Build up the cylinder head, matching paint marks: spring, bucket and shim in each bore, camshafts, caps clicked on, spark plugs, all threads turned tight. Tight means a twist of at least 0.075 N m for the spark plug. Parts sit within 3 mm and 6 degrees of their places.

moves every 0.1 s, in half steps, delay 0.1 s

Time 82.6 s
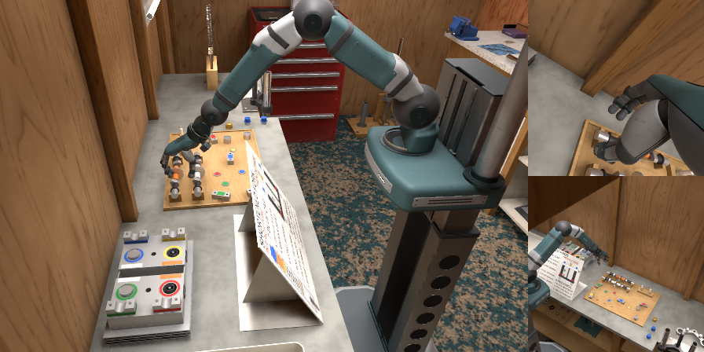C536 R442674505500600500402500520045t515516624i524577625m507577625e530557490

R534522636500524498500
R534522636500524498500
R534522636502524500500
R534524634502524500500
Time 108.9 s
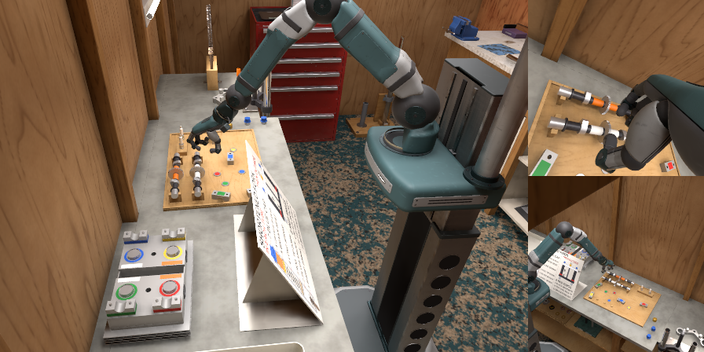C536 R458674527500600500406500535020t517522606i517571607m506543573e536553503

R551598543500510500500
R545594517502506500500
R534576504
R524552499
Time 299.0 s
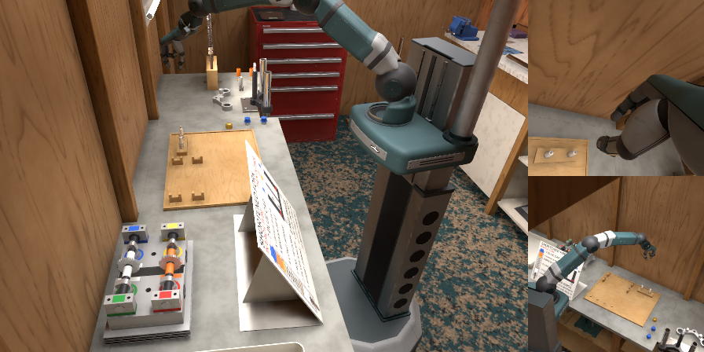C536 R424621585500600500408500538016t515525624i515569625m506543574e533556544

hold
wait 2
R500522500
R500548500
R498576500
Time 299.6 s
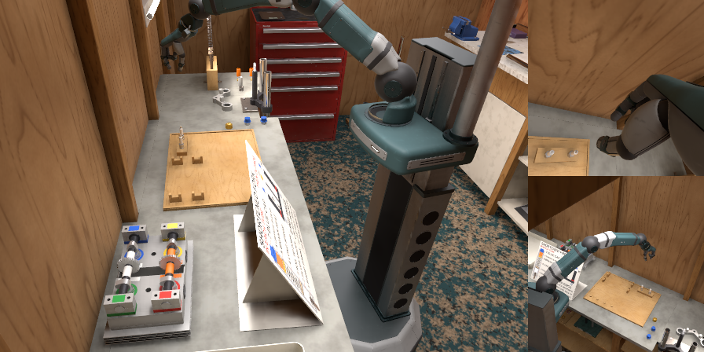C536 R424626585500600500408500538016t515525624i515569625m506543574e532557544

R496598500
R496614500
R498624498
R498628498
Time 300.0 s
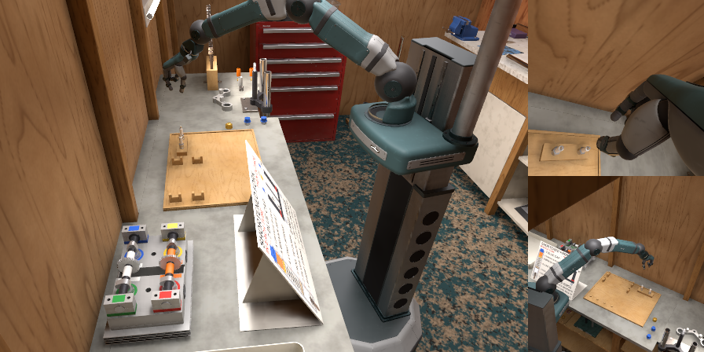C536 R423649585500600500407500538016t515525624i515569625m506543574e527565546

R498628500
R496616500
R498604500
R498580500
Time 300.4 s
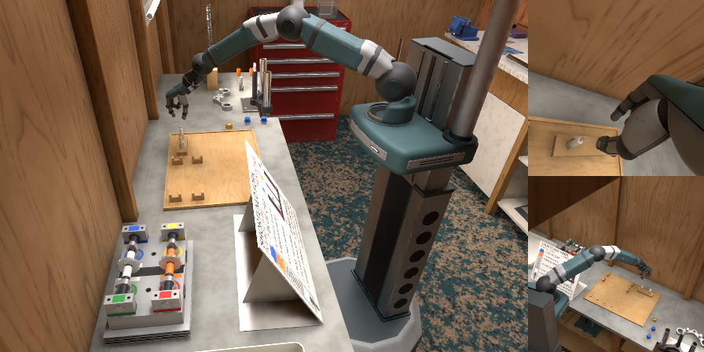C536 R422675585500600500407500538016t515525624i515569625m506543574e521578548

R500554500
R500528498
R500508500
R500500500500500500500
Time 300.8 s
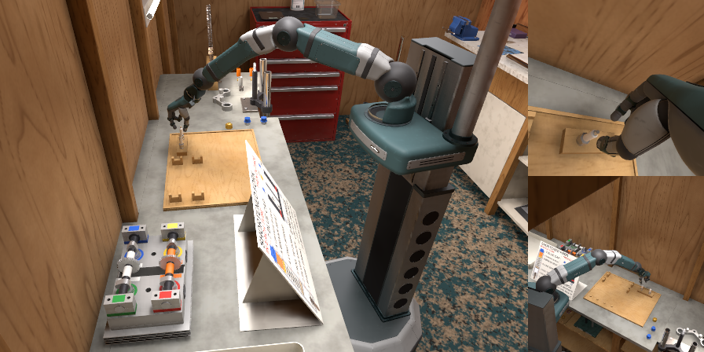C536 R422682585500600500407500538016t515525624i515569625m506543574e520583549

hold
R500502498
R500514496
R501530492
R499536494500498500500
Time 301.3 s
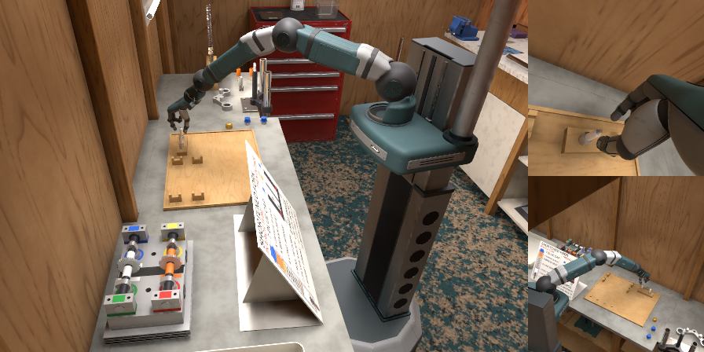C536 R422686584500600500407500538016t515525624i515569625m506543574e519585549

R500536498
R500534500
R500530500
R500520498
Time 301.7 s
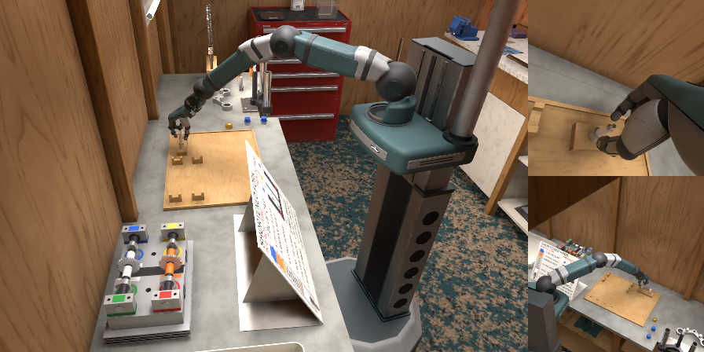C536 R422693584500600500407500537016t515525624i515569625m506543574e518591549

hold
R500500500
Rt500505500i500496500
hold
Rt500505500i500496500
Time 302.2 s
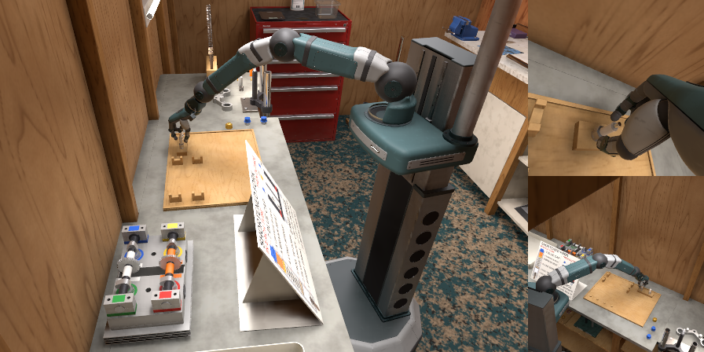C536 R422694583500600500407500537013t516527624i515567625m506543574e518591549

Rt500504500i500496500
Rt499504500i500496500
Rt499504500i500496500
Rt499504500i500495500
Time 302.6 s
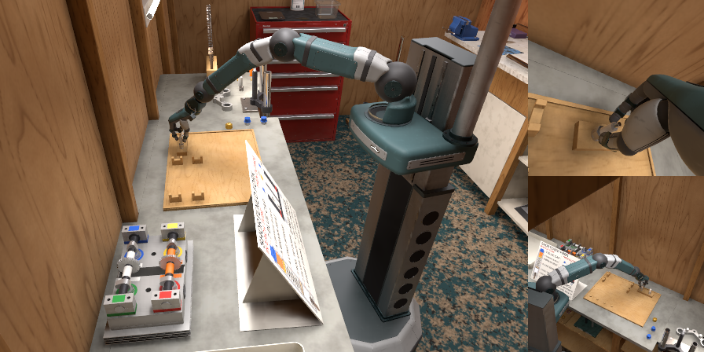C536 R422694583500600500407500537006t515532624i515563625m506543574e518591549

Rt500504500i500495500
Rt500505500i500495500
Rt500502499i500498499
Rt501507497i501493497m500500499
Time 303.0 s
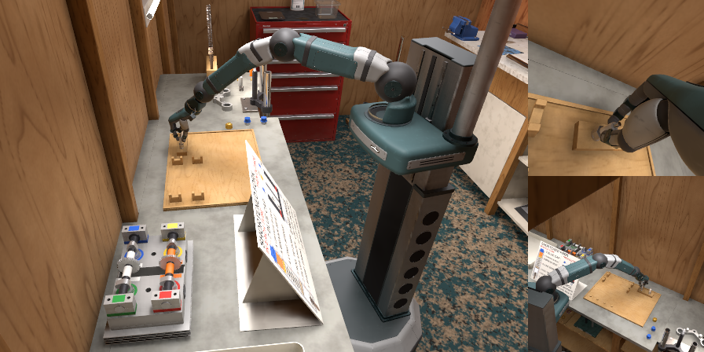C536 R422694583500600500407500537001t515535625i516559626m506543574e518591549

Rt502512496i502489496m501500497
Rt502513496i502488496
Rm500500497
Rt501512496m500500497
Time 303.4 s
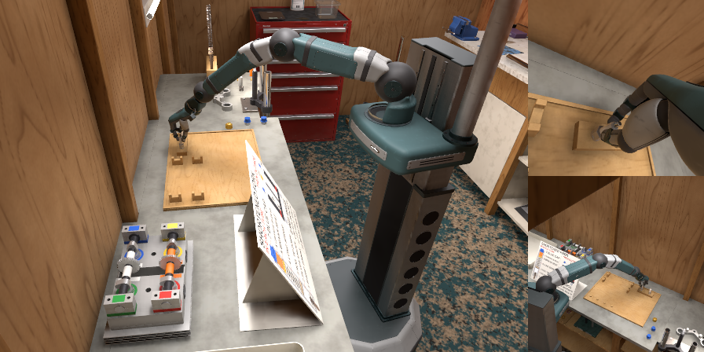C536 R422694583500600500407500537000t515536624i516558625m507543571e518591549

Rm500500497
Rm500500497
R500496500
R500484500m500500497
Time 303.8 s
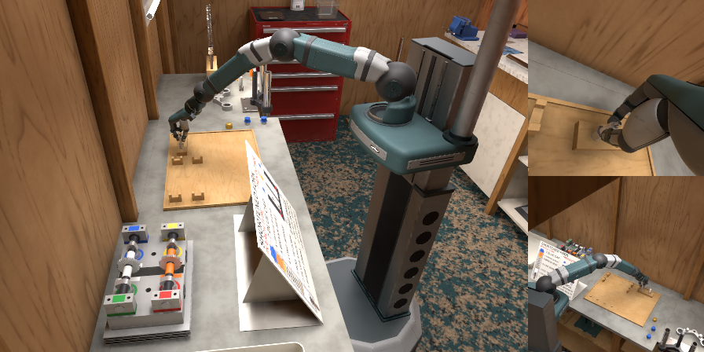C536 R422694583500600500407500537000t515536624i516558625m506544567e518591549

R500470500
R502460500
R502454498m500501497
R503448484500498500500
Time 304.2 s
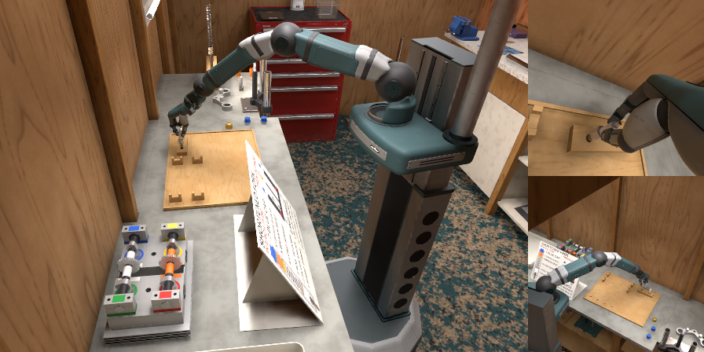C536 R422686583500600500407500537000t515536624i516558625m507544565e519585549

R505446462500496500500
R511458423500490500500
R516476387500484500500
R518482367500480498500
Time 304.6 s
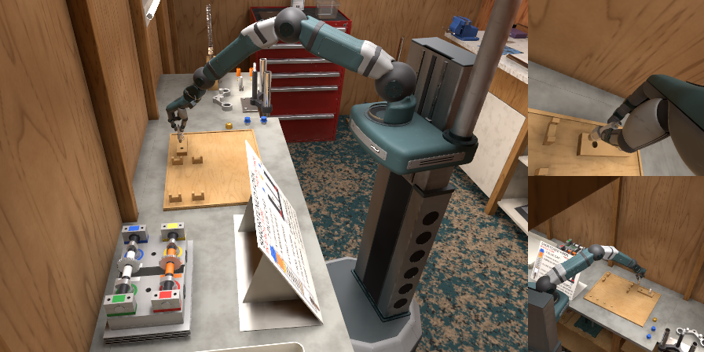C536 R425677568499600500405499530000t515536624i516558625m507545563e521573542

R519480361500478498500
R517478359500478500500
R515476359498478500500
R515474357498478498500
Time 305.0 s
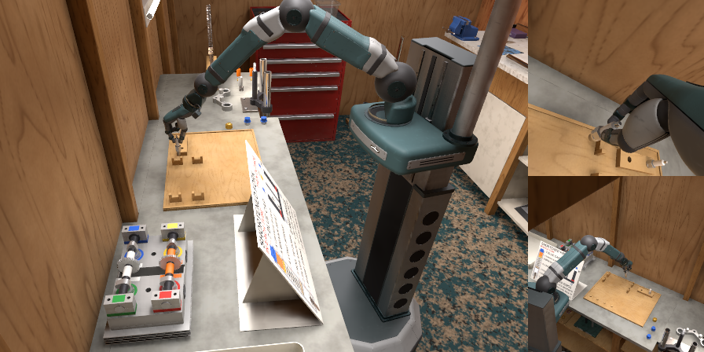C536 R428673539500600500401500515000t515536624i516558625m507545563e524563529

R515472359500476498500
R513470359500476500500
R513468359498476500500
R513468359498478500500
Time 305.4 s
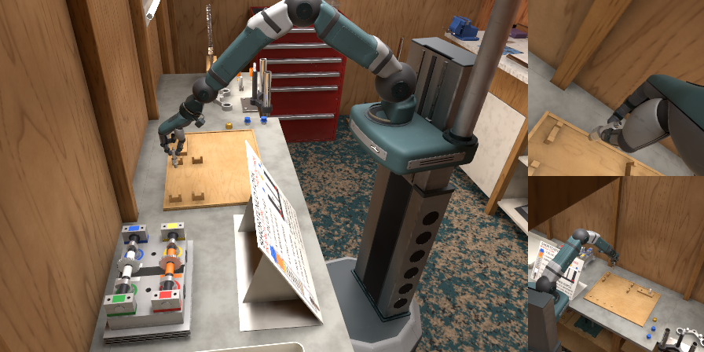C536 R432666510500600500400500497000t515536624i516558625m507545563e527556516

R511468358498476500500
R509468358500476500500
R507470358500476500500
R507474358500478500500
